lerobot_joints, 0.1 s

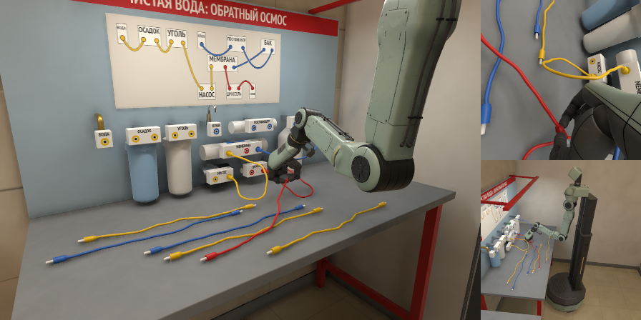R joints 35 1 107 12 -77 -73, 488 -262 63, 0 -49 -87, 87 44 -24, 2, tips 22 40 129, 24 69 130, 8 54 76, -13 51 67. Torso joints 724. Base. Camera -41 609 396, 64 -73 -24, -76 -65 -1
{"j1.pos": 35.2, "j2.pos": 0.8, "j3.pos": 107.2, "j4.pos": 11.8, "j5.pos": -77.4, "j6.pos": -73.0, "grip.pos": 2, "thumb_x.pos": 21.9, "thumb_y.pos": 39.8, "thumb_z.pos": 128.5, "index_x.pos": 24.4, "index_y.pos": 68.5, "index_z.pos": 130.3, "middle_x.pos": 8.1, "middle_y.pos": 53.8, "middle_z.pos": 76.1, "ring_x.pos": -13.4, "ring_y.pos": 51.2, "ring_z.pos": 67.4, "t1.pos": 723.9, "forward.pos": 0.0, "left.pos": 0.0, "turn_left.pos": 0.0}

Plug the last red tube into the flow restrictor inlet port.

{"j1.pos": 29.9, "j2.pos": 5.4, "j3.pos": 102.8, "j4.pos": 8.5, "j5.pos": -79.8, "j6.pos": -82.6, "grip.pos": 0, "thumb_x.pos": 23.9, "thumb_y.pos": 52.9, "thumb_z.pos": 122.0, "index_x.pos": 26.5, "index_y.pos": 57.1, "index_z.pos": 124.5, "middle_x.pos": 8.1, "middle_y.pos": 53.3, "middle_z.pos": 76.7, "ring_x.pos": -13.3, "ring_y.pos": 50.7, "ring_z.pos": 67.7, "t1.pos": 723.9, "forward.pos": 0.0, "left.pos": 0.0, "turn_left.pos": 0.0}
